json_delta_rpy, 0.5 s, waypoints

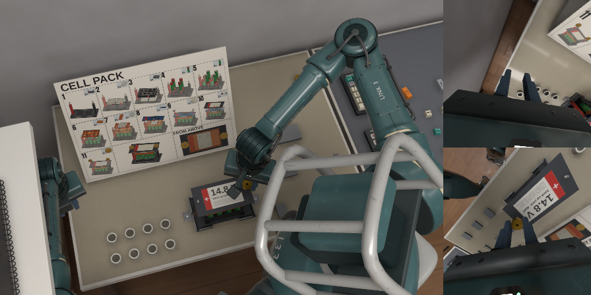R 326 -85 928, 0 1 -100, 83 56 1, 23. L 568 274 917, 0 0 -100, -20 -98 0, 26. Base. Camera 11 309 2144, 32 -31 -90, -67 -74 2

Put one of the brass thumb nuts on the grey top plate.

{"right": {"position": {"x": 0.0, "y": -0.8, "z": -20.3}, "rotation": {"roll": 0.0, "pitch": -0.5, "yaw": 0.0}, "grip": 0.15}, "left": {"position": {"x": 0.2, "y": -0.8, "z": -0.4}, "rotation": {"roll": 0.0, "pitch": 0.0, "yaw": 0.5}}}
